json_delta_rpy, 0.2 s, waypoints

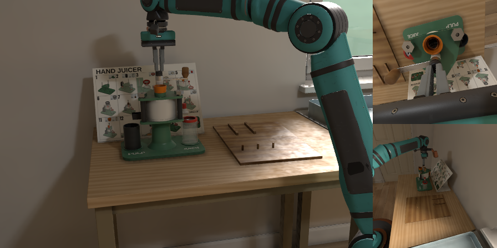R 675 435 297, 1 1 -100, 9 100 1, 7. Camera -672 712 505, 92 -25 -29, -27 -96 -3

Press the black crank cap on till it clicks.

{"arm": {"position": {"x": 0.7, "y": 0.8, "z": -11.7}, "rotation": {"roll": -0.4, "pitch": 0.4, "yaw": -0.1}, "grip": 0.08}}
